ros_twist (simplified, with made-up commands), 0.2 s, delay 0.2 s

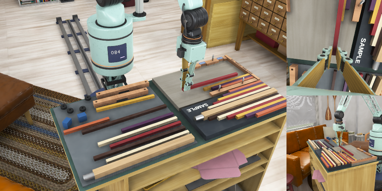R 722 167 88, 0 -2 -100, 100 8 0, 14. Camera 1735 -456 927, -74 29 -61, 37 93 0

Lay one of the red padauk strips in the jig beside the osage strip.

twist: {linear: {x: -0.024, y: 0.114, z: -0.015}, angular: {x: 0.00, y: 0.00, z: 0.00}}
gripper: {position: 0.008}
